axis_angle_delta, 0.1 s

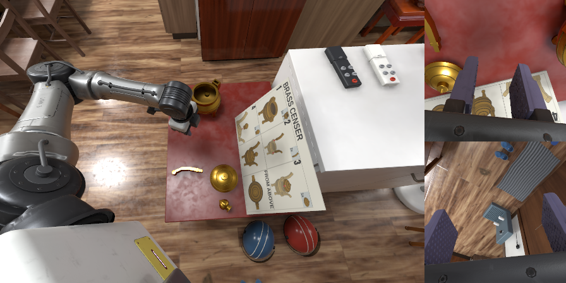R 306 -457 468, 0 0 -100, 0 -100 0, 94. L 354 299 180, 10 1 -100, 92 37 9, 37. Base. Head 44 68. Camera 202 39 743, 27 26 -93, 69 -72 0

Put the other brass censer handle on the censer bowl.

right position: 0.0 0.0 0.0; rotation: -0.67 0.74 0.02 0.1
left position: -2.0 -0.7 -1.0; rotation: -0.92 -0.25 0.30 6.6
base: 0.0 0.0 0.0
